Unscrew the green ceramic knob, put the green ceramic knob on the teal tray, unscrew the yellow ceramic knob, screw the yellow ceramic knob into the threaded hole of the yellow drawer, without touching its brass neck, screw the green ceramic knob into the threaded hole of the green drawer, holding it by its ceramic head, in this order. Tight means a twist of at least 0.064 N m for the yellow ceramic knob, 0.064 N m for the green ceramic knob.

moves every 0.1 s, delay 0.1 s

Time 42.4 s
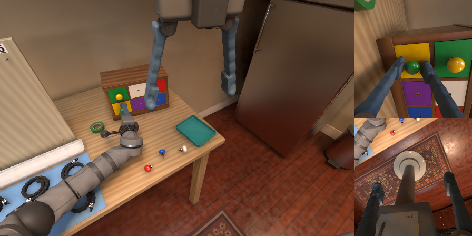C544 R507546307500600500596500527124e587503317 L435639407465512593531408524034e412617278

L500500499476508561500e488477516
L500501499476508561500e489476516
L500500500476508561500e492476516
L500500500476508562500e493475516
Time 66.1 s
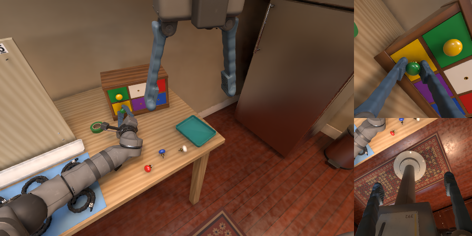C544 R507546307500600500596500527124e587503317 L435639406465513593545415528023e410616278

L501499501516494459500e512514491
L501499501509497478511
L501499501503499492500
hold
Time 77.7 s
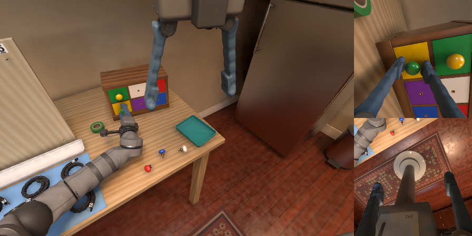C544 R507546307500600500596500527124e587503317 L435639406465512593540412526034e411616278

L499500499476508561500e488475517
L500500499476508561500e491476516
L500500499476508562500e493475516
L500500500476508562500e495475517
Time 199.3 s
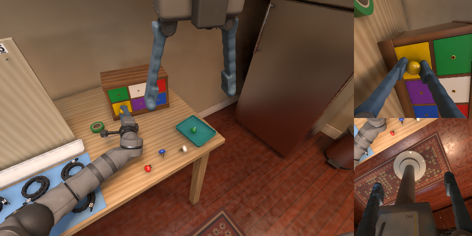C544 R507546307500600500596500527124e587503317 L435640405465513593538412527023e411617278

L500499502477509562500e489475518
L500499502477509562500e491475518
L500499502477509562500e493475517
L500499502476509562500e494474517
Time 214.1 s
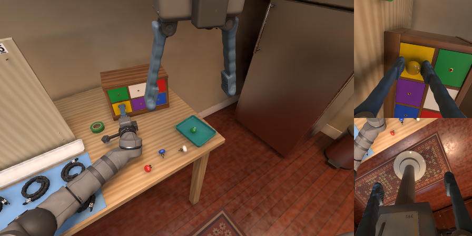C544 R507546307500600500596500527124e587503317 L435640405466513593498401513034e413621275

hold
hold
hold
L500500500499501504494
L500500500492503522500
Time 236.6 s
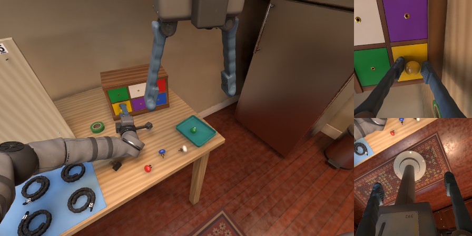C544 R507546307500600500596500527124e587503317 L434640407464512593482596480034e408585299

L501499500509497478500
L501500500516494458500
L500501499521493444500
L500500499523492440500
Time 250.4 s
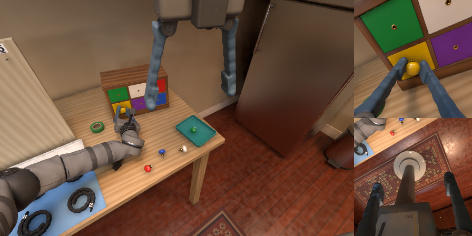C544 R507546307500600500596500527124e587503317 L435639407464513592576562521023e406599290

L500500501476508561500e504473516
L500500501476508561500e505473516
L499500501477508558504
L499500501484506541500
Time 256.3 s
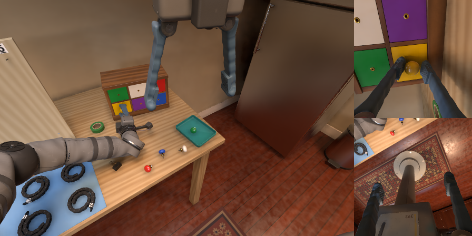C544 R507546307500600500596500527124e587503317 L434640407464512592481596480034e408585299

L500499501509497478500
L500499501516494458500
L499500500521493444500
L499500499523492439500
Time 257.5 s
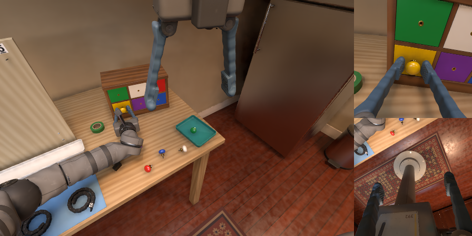C544 R507546307500600500596500526124e587503317 L435640407465514593590479537034e406608284

L501500499524492439500e511524483
L501500499524491439500e513524483
L501500499524491438500e515523483
L500500499523492442500e515521484
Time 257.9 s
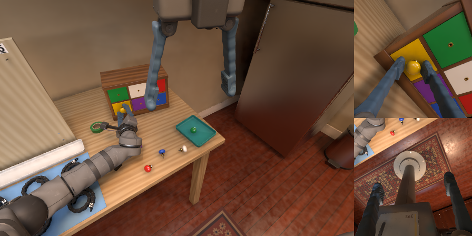C544 R507546307500600500596500527124e587503317 L435640406466514593551420531034e409615279

L499500499516495460500
hold
hold
L500500500501500499481
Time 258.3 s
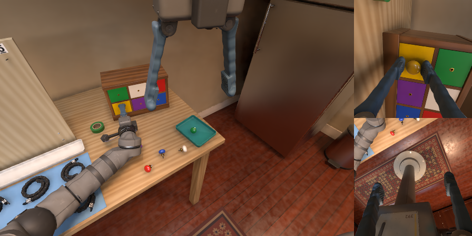C544 R507546307500600500596500527124e587503317 L435640406466513593499401513034e413620275

hold
hold
hold
L500500500498500504500
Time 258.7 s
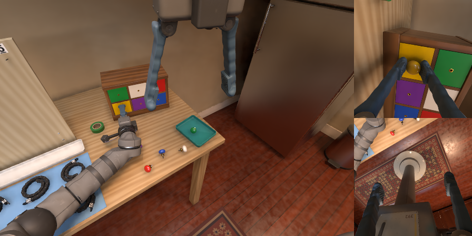C544 R507546307500600500596500527124e587503317 L435639406466512593498401512026e413620275

L500500501492502521500
L500500501484505540500
L500500501479507552500e485480515
L500500501477508557500e485477517
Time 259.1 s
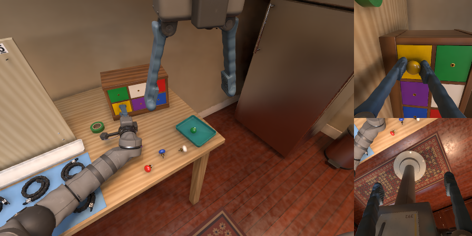C544 R507546307500600500596500527124e587503317 L435639406466512593529407523025e410617278

L500500502477508558500e488476517
L500501502478508558500e490477517
L500501502478509558500e491476517
L500501502478509559500e492476517
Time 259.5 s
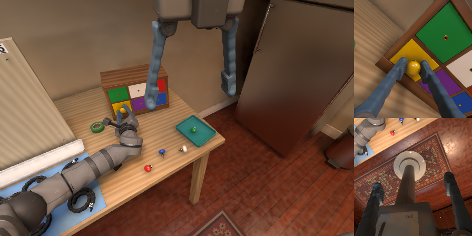C544 R507546307500600500596500527124e587503317 L435639406465514592578450538025e408611282

L500501502477509559500e494475516
L500501502477509559500e496475516
L500500501477509559500e498475516
L500500501477508560500e500475516
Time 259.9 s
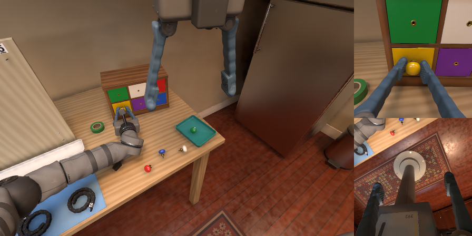C544 R507546307500600500596500527124e587503317 L434640407464513593591525532024e405602288

L500500501477507560500e502475516
L500499502477508560500e503474517
L501499501476508559500e505473516
L501499501477508557500
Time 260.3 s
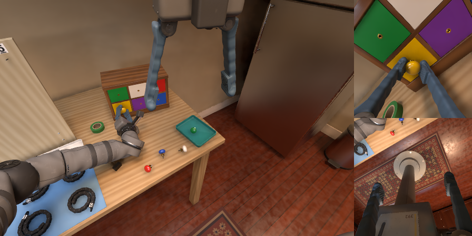C544 R507546307500600500596500527124e587503317 L434640407463512592550586509023e406594294

L501499501482505547500
L501499501487504533500
L501500501492502520500
L501500501495501512490
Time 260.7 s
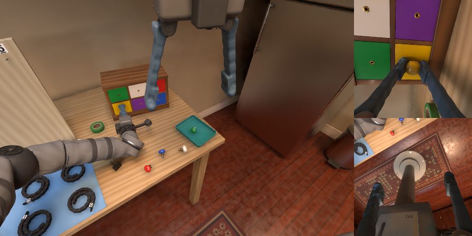C544 R507546307500600500596500526124e587503317 L434640407464511592491598484023e408586298

L501500501497501507500
L501500501498501504500
hold
L501500501499501502500
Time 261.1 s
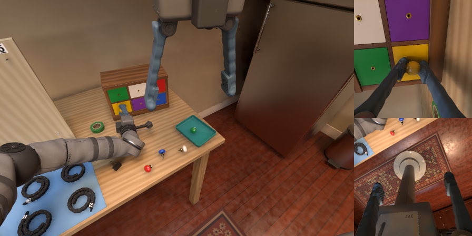C544 R507546307500600500596500527124e587503317 L434640407463511592484597481022e408586299

hold
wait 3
L501500501499501501520
hold
hold
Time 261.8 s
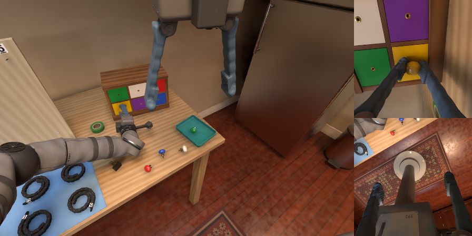C544 R507546307500600500596500527124e587503317 L434640407464512592482596481025e408585299

L500499501
L499497503500500500500
hold
hold
hold
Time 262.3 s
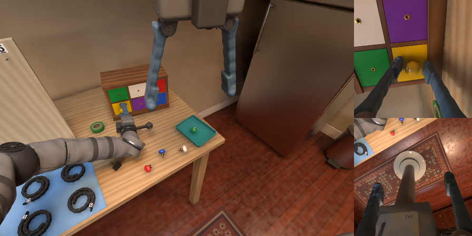C544 R507546307500600500596500527124e587503317 L435640407464512592482596480042e408585299

L499499501507497481500
L499499501515495462500
L498500500519493449500
L498501498521493446500e492521486
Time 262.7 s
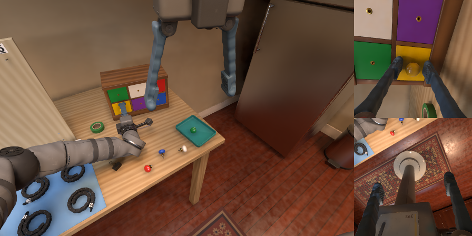C544 R507546307500600500596500527124e587503317 L435639407463513592518598494042e407590296

L498500498521493445500e493520486
L500500498521493445500e495521486
L501500498521493446500e497523485
L502501497520493449508e499522485
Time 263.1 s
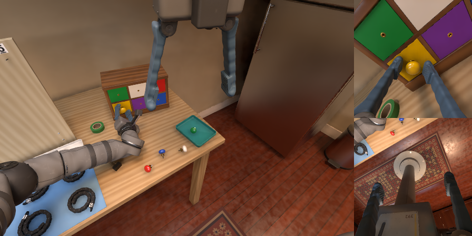C544 R507546307500600500596500527124e587503317 L435639407464514592570569517042e405595292

L502500494514495465500
L503499489
L506498481
L510497475
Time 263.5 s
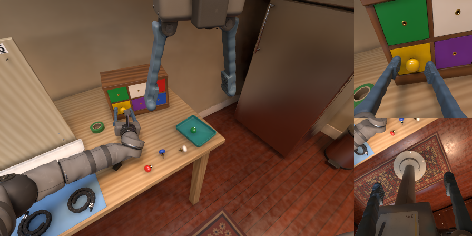C544 R507546307500600500596500527124e587503317 L436639404464514592589534529050e404602288

L514492471500501500500
L518486471499501500500
L528484476496503498500
L540487482493504496500
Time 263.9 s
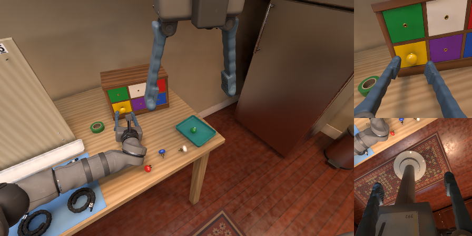C544 R507546307500600500596500527124e587503317 L441636393466515593590534528050e400604284

L551491490489506494500
L560497494487508493500e520496515
L563500497486510492500
L564502497485510492500
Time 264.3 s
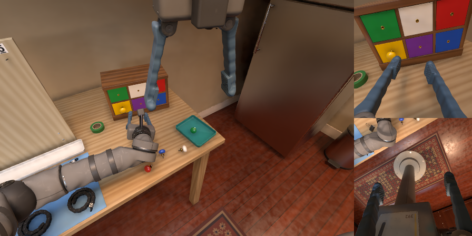C544 R507546307500600500596500527124e587503317 L463633390477532592595529514050e406604287

L564502496484510492500
L564501496485510492500
L563501496485510492500
L563501496485510492500
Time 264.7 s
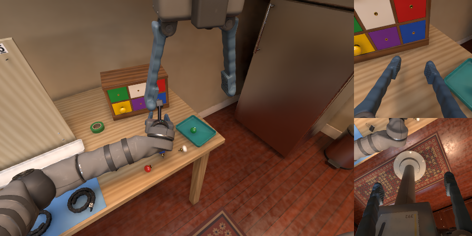C544 R507546307500600500596500527124e587503317 L486634388492551586598520497050e417602293

L564501496484510492500
L564501496485510492500
L562502495485509491500
L558504495486509492492
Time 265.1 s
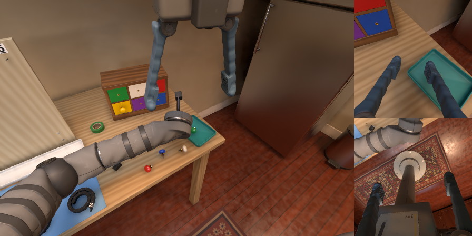C544 R507546307500600500596500527124e587502317 L509635387507566575598509483050e431598299

L546511496489507493500
L532520497492505496500
L517523498496503498500
L507521499
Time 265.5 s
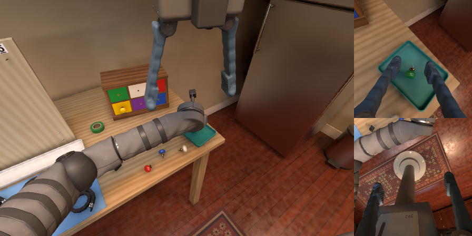C544 R507546307500600500596500527124e587502317 L522639386516573566597501476045e439596300

L501513500
L499506500
hold
hold
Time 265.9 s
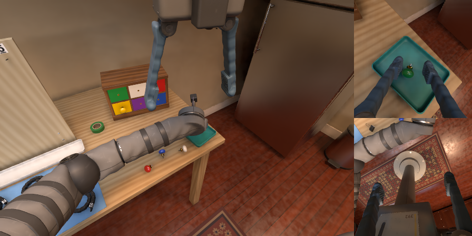C544 R507546307500600500596500527124e587503317 L523644385516573566597500475042e441598299

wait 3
L499501500500503499500
L498503501500506499500
L497506501500510500500
L497508501500513500500
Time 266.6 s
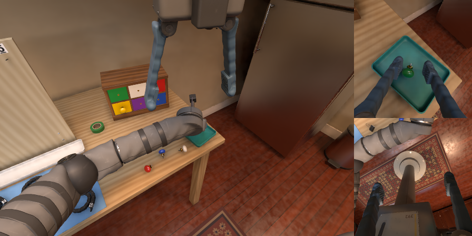C544 R507546307500600500596500527124e587503317 L522644386520573565596500471042e437597299

L497512501500512500500
L497515500500509500500
L499516500
L500515499
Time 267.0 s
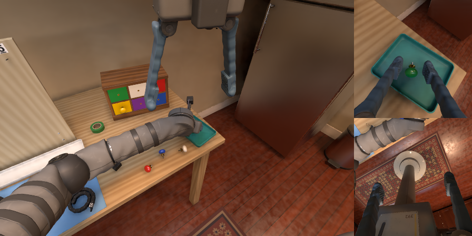C544 R507546307500600500596500527124e587503317 L521648386528573562591500459042e434597299

L500511500
L500506500
hold
hold
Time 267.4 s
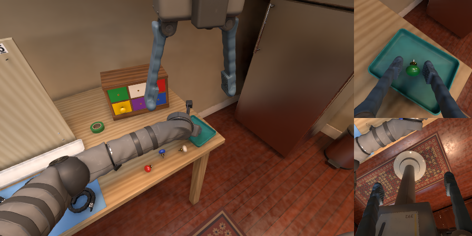C544 R507546307500600500596500527124e587503317 L521652386529573562591500458042e434599298

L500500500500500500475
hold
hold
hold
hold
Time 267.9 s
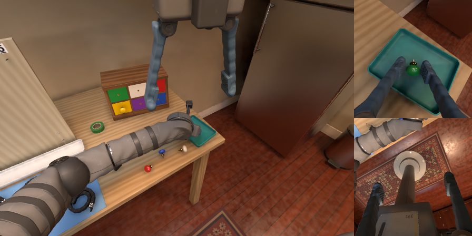C544 R507546307500600500596500527124e587503317 L521652386529573562591500458027e434599298

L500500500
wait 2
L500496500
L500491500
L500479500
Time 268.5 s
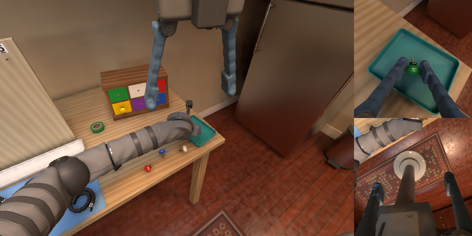C544 R507546307500600500596500527124e587503317 L521652386529573562591500458027e434599298

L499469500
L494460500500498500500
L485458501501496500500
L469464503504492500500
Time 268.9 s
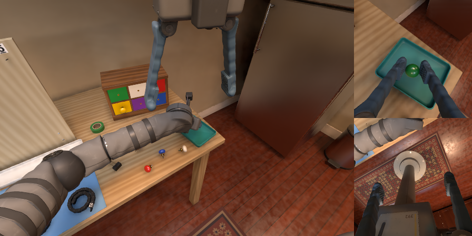C544 R507546307500600500596500527124e587503317 L519638386527573563592500460028e430594301

L455474505506488500500
L444483506507484500500
L440487507508483499500
L438488507508482500500
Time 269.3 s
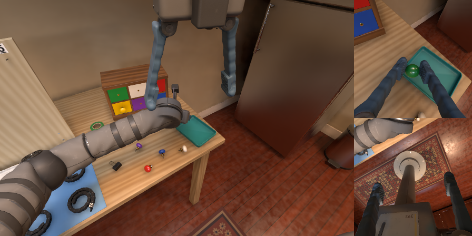C544 R507546307500600500596500527124e587503317 L504631387518568571596502473026e422593299

L437488507508482500500
L438488506508482500500
L437488506509482500500
L437488506509482500500
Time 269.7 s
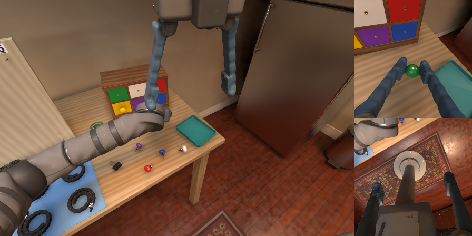C544 R507546307500600500596500527124e587503317 L481626390502560580600503495026e411596294

L437488506508482500500
L437488506508482500500
L438488506508483500500
L441489507508484500500
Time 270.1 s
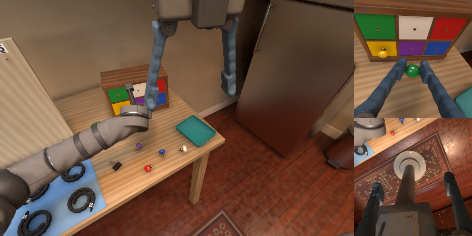C544 R507546307500600500596500527124e587503317 L458622392484552584598502518025e402598289

L447490509507485500500
L459492514505489501500
L473496518503493501500
L484498517
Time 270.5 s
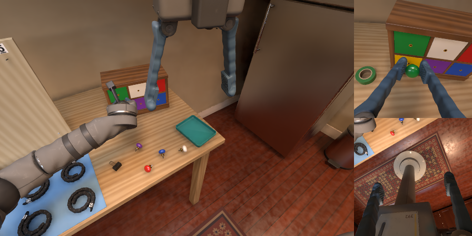C544 R507546307500600500596500527124e587503317 L440619396470545584594500534025e397598286

L492499513
L497499507
hold
L500500501
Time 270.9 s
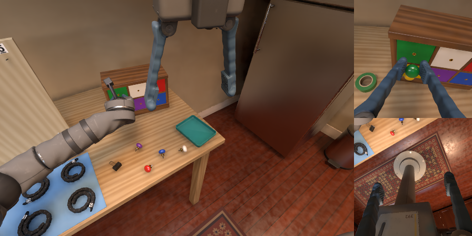C544 R507546307500600500596500527124e587503317 L437618400468545584593500536025e398596288

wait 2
L500500500503500501500
L500500500506500502500
L500500500510500504500
L500499501514500505500
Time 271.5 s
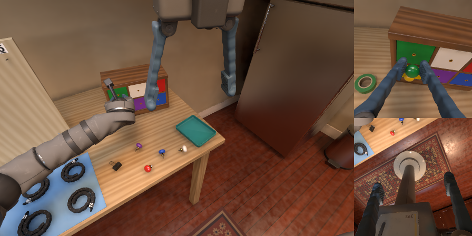C544 R507546307500600500596500527124e587503317 L437618400468542585593500536025e398597287

L500499501517500506500
L500499501519500507500
L500499500519500507500
L500498500518501507500
